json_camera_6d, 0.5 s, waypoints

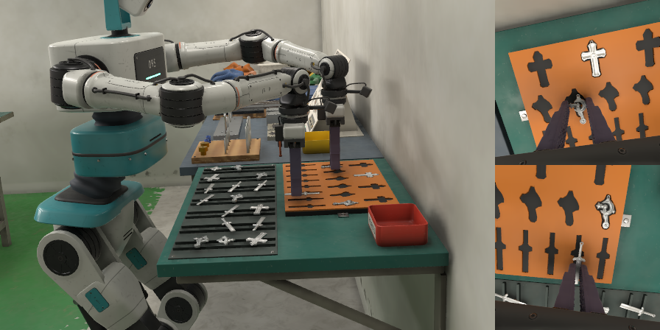R 116 59 1490, 5 96 26, -9 26 -96, 8. L 237 -5 1704, 5 97 26, -9 26 -96, 32. Base. Camera 1291, -6 -96 -26
{"right": {"position": [0.116, 0.059, 1.490], "rotation": [0.995, -0.025, -0.099, -0.089, 0.261, -0.961], "gripper": 0.008}, "left": {"position": [0.237, -0.005, 1.704], "rotation": [0.995, -0.024, -0.095, -0.085, 0.259, -0.962], "gripper": 0.032}, "base": [0.000, 0.000, 0.000]}

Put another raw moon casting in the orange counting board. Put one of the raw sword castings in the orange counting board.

{"right": {"position": [0.126, 0.066, 1.494], "rotation": [0.997, -0.052, -0.058, -0.042, 0.267, -0.963], "gripper": 0.000}, "left": {"position": [0.244, 0.001, 1.711], "rotation": [0.997, -0.046, -0.062, -0.047, 0.265, -0.963], "gripper": 0.025}, "base": [0.000, 0.000, 0.000]}
